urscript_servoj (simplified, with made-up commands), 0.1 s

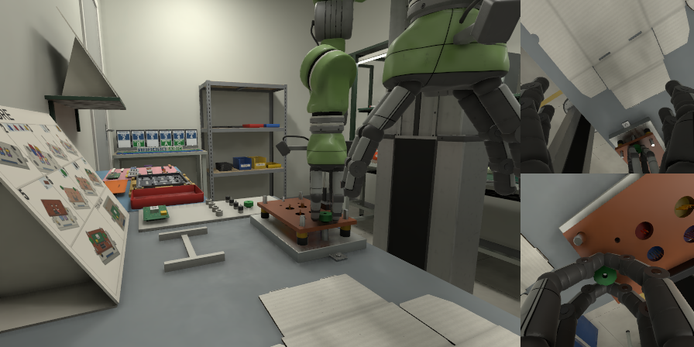R joints -52 2 38 65 132 132 -54, 352 159 70, -1 1 -100, -52 -85 0, 0, tips 19 -8 144, 18 2 144, -18 2 145, -18 -4 145. L joints 32 -25 78 62 115 153 -130, 404 398 174, 0 0 -100, 83 -56 0, 126, tips 18 74 147, 18 -74 147, -18 -74 147, -18 74 147. Torso joints 767. Base. Camera 661 585 228, -38 -91 -16, -92 39 -1
right: servoj([-0.9157, 0.0350, 0.6624, 1.1274, 2.3120, 2.2965, -0.9425])
right: rq_move(255)
right: set_thumb([0.019, -0.008, 0.144])
right: set_index([0.018, 0.002, 0.144])
right: set_middle([-0.018, 0.002, 0.145])
right: set_ring([-0.018, -0.004, 0.145])
left: servoj([0.5556, -0.4296, 1.3617, 1.0765, 2.0135, 2.6787, -2.2770])
left: rq_move(0)
left: set_thumb([0.018, 0.074, 0.147])
left: set_index([0.018, -0.074, 0.147])
left: set_middle([-0.018, -0.074, 0.147])
left: set_ring([-0.018, 0.074, 0.147])
set_torso([0.767])
set_base([0.000, 0.000, 0.0000])

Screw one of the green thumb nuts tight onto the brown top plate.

right: servoj([-0.9135, 0.0637, 0.5962, 1.1854, 2.2889, 2.3287, -0.4437])
right: set_thumb([0.019, 0.001, 0.141])
right: set_index([0.018, -0.011, 0.137])
right: set_middle([-0.018, -0.013, 0.137])
right: set_ring([-0.018, 0.011, 0.137])
left: servoj([0.5539, -0.4300, 1.3615, 1.0772, 2.0128, 2.6788, -2.2756])
set_base([0.000, 0.000, -0.0001])
